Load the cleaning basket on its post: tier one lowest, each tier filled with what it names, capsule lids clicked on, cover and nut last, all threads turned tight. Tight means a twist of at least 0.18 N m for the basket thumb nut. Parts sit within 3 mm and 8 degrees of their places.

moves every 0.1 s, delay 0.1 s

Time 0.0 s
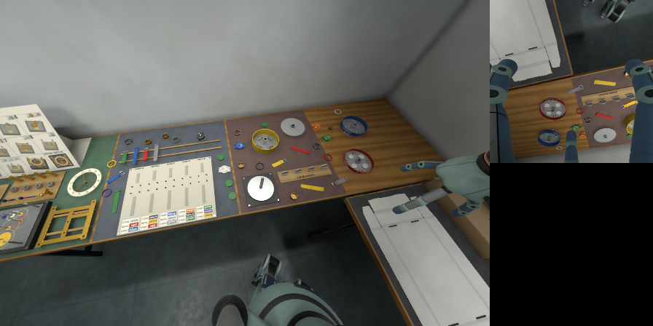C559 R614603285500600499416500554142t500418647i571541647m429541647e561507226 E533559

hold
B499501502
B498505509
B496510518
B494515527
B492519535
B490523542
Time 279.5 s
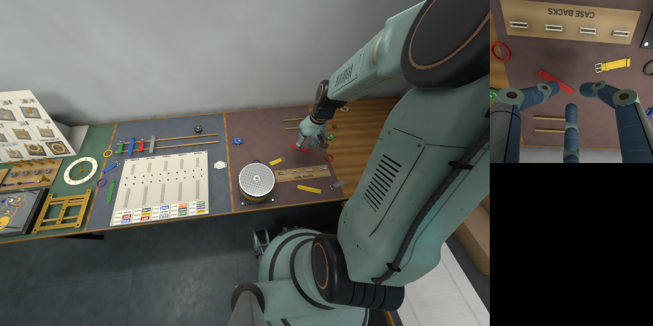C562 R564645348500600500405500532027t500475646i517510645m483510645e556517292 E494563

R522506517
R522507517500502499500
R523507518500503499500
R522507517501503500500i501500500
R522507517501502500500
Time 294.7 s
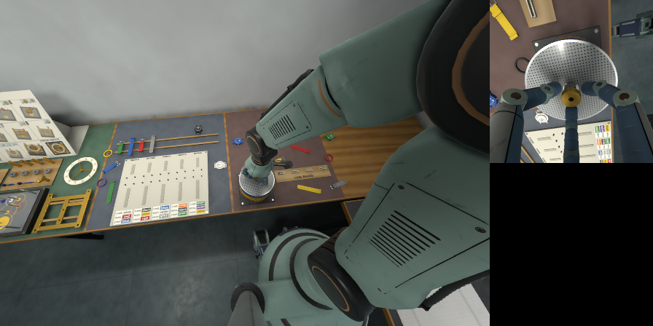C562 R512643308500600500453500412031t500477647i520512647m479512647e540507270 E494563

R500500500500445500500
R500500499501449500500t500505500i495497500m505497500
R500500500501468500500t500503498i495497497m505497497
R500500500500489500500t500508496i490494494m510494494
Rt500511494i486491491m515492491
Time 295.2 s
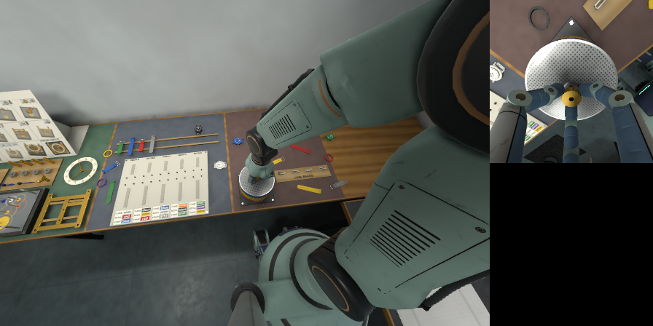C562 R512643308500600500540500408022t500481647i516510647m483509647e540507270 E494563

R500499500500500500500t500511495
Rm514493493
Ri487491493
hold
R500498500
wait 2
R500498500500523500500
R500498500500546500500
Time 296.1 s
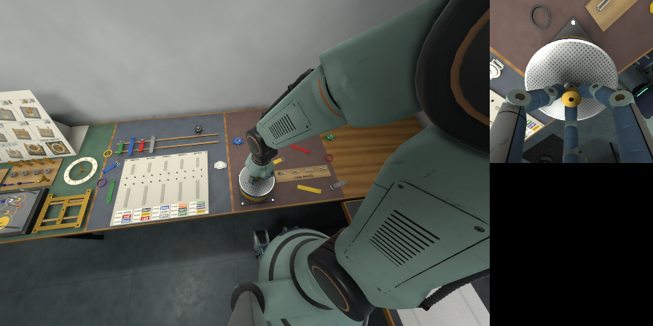C562 R512643308500600500537500407020t500482646i516509646m484509646e540508270 E494563

R500498500500554500500
R500498500500556500500
R500498500500556500500
R500498500499556500500
R500498500499556501500
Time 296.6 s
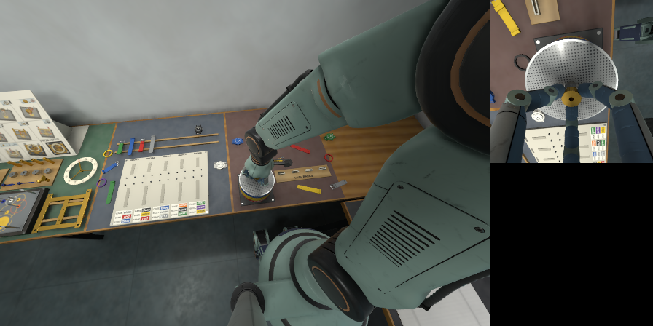C562 R512643308500600500441500419020t500482646i516509646m485509646e540507270 E494563

R500498500500556501500
R500498500500555500500
R500498500500555500500
R500498500500556500500
R500498499500556500500i485493492m512491493
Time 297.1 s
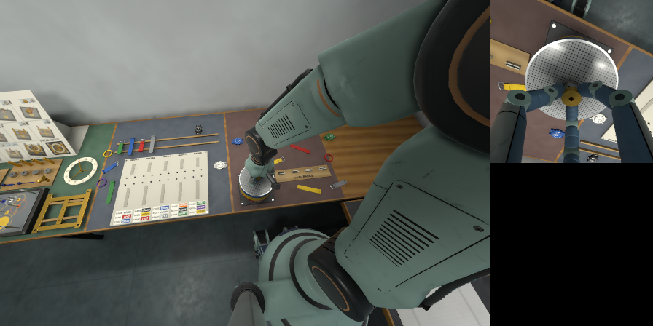C562 R512643308500600500401500510020t500482646i516508646m485509646e540508270 E494563

R500498499500556501500
R500498500500556501500
R500499500499556501500
R500499500499555500500
R500498500500556500500
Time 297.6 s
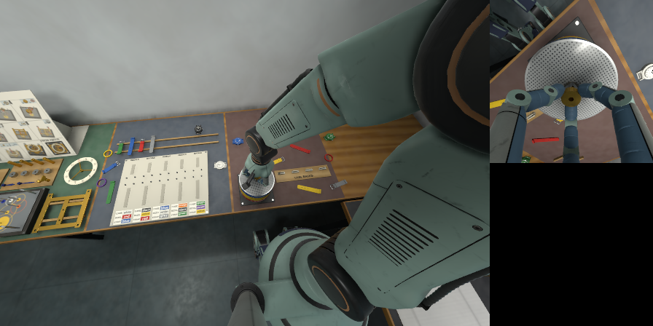C562 R512643308500600500459500591020t500482646i516509646m484508646e540508270 E494563

R500498499500556500500
R500498500500555501500
R500498500500555501500
R500498500500555500500
R500498500500555500500
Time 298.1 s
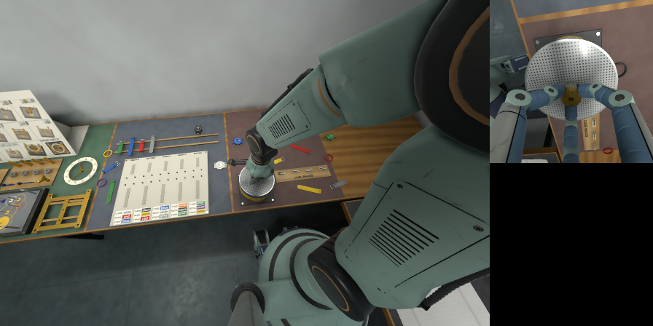C562 R512643308500600500558500581020t500482646i516509646m484508646e540508270 E494563

R499498500500555500500
R500498500500556500500
R500499500500556501500
R500499500500556501500t500508497i490494495m510494495
R500498500500555500500t500503499i496498499m503498499
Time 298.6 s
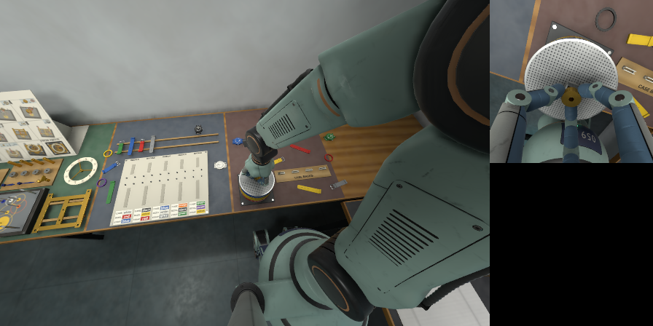C562 R512644308500600500600500491020t500482646i515509646m484509646e540508270 E494563

R499498500500552500500t500499500i501501500m499501500
R499499500500532500500t500497500i503502500m497501500
R500499500m497501499
R500500500500502500500
hold
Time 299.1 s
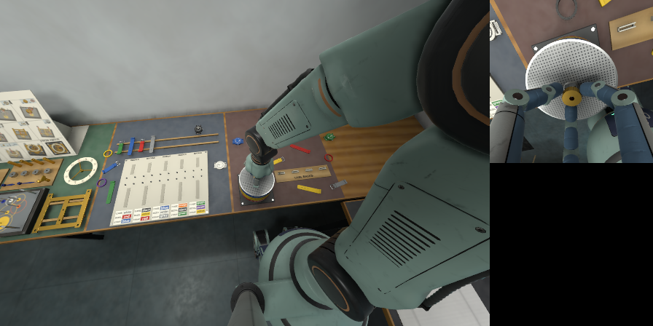C562 R512643308500600500577500436027t500479646i519511647m481510646e540507270 E494563

Rt500499500i501501500
Rm499501501
Rt500499500
Rt500499500i501500500
R501501500
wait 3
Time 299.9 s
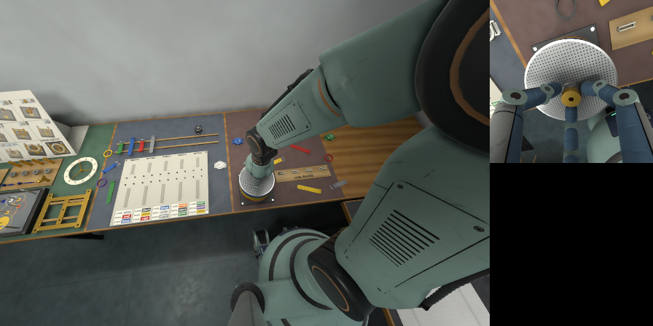C562 R512643308500600500577500436031t500477646i520512647m480512647e540508270 E494563

R499500500500477500500
R499500500500453500500
R500500500500445499500
R500500500500445499500
R500500500500445500500
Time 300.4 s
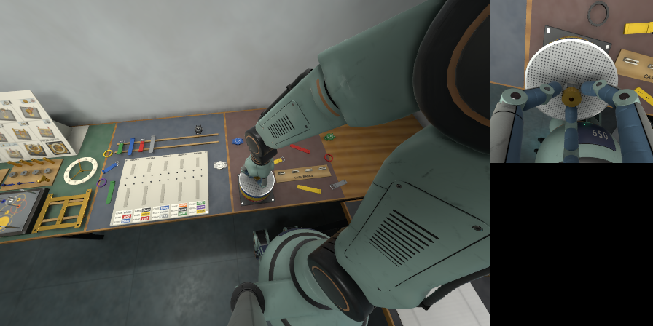C562 R512643308500600500600500496031t500477646i520512647m480512647e540508270 E494563

R500500500500445500500
R501500500500445500500
R500500500500445500500
R500500500500444500500
R500500500500445500500
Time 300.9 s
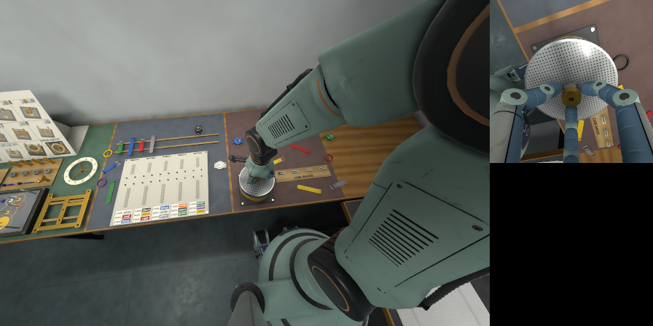C562 R512643308500600500554500584031t500477646i520512647m480512647e540508270 E494563

R500500500500445500500
R500500500500445500500
R500500500500445500500
R500500500501444500500
R500500500501444499500
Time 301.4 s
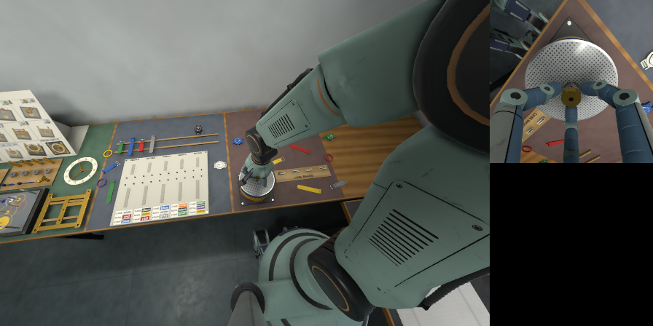C562 R512643308500600500455500589031t500477646i520512647m480512647e540508270 E494563

R500500500500445499500
R500500500500445500500
R500500500500445500500
R500500500500445500500
R500500500500444499500
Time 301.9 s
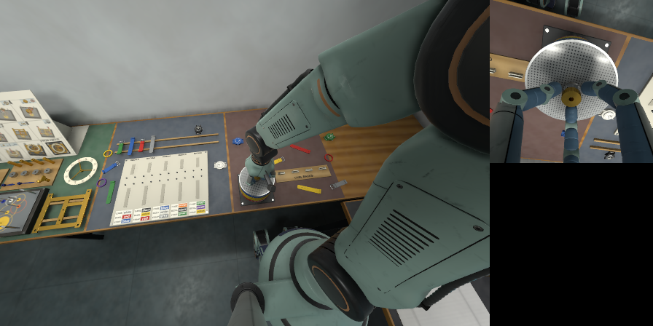C562 R512643308500600500400500507031t500477646i520512647m480512647e540508270 E494563

R500500500501444499500
R500500500500445500500
R500500500500445500500
R500500500500444500500
R500500500500445500500
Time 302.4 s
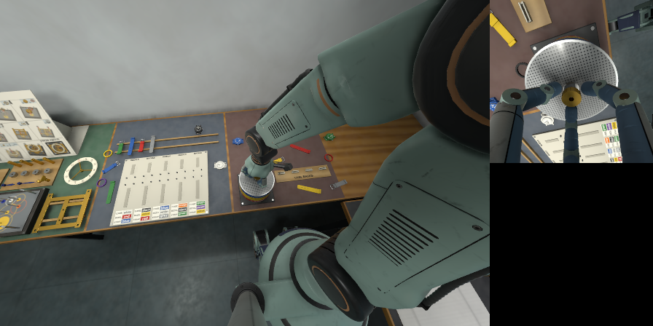C562 R512643308500600500444500417031t500477646i520512647m480512647e540508270 E494563

R500500500501445500500t500505500i496498500m505497500
R500500500501444500500
R500500500500448500500t500505500i495497500m505497500
R500500500500467500500t500502499i497498498m504498498
Rt500506497i492494495m509496495
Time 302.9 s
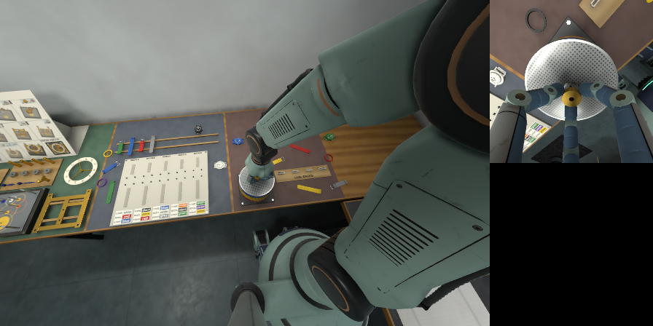C562 R512643308500600500537500407023t500481647i517510647m483509647e540508270 E494563

Rt500510495i487491492m515493492
R500499500500500500500t500511495i486491493m515493492
R500499500
R500499500500504500500i487493493
R500499500500523500500
R500499500500544500500
